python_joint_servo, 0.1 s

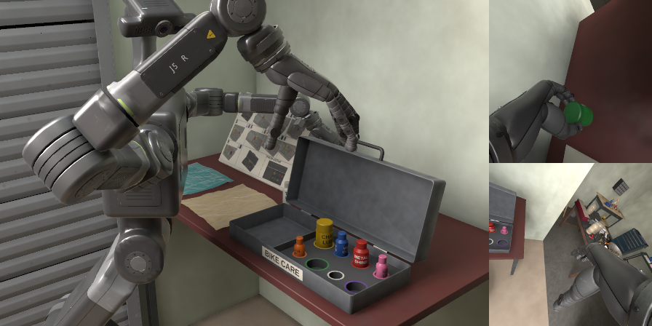R joints 30 110 14 102 111 -90 16, 316 -446 487, 0 0 -100, 100 0 0, 96, tips 15 -12 123, 21 106 124, 4 106 125, -13 107 122, -28 104 102. L joints 54 72 -54 85 82 -51 -12, 517 470 113, 2 8 -100, -95 32 0, 42, tips 16 -15 124, 24 -72 126, 6 -72 126, -10 -41 57, -22 -41 51. Torso joints 304. Base. Camera 206 -1221 736, 1 94 -34, 100 -2 -2
right.servo_j([0.521, 1.927, 0.252, 1.782, 1.930, -1.576, 0.283])
right.gripper.move(0.096)
right.move_thumb(0.015, -0.012, 0.123)
right.move_index(0.021, 0.106, 0.124)
right.move_middle(0.004, 0.106, 0.125)
right.move_ring(-0.013, 0.107, 0.122)
right.move_little(-0.028, 0.104, 0.102)
left.servo_j([0.935, 1.264, -0.941, 1.481, 1.431, -0.895, -0.208])
left.gripper.move(0.042)
left.move_thumb(0.016, -0.015, 0.124)
left.move_index(0.024, -0.072, 0.126)
left.move_middle(0.006, -0.072, 0.126)
left.move_ring(-0.010, -0.041, 0.057)
left.move_little(-0.022, -0.041, 0.051)
torso.move(0.304)
base.move(0.000, 0.000, 0.000)

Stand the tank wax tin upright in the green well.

right.servo_j([0.522, 1.926, 0.251, 1.782, 1.930, -1.576, 0.283])
left.servo_j([0.926, 1.389, -0.903, 1.610, 1.537, -0.936, -0.229])
left.gripper.move(0.027)
left.move_thumb(0.017, -0.036, 0.121)
left.move_index(0.023, -0.062, 0.124)
left.move_middle(0.006, -0.062, 0.123)
left.move_ring(-0.010, -0.042, 0.056)
left.move_little(-0.021, -0.041, 0.051)
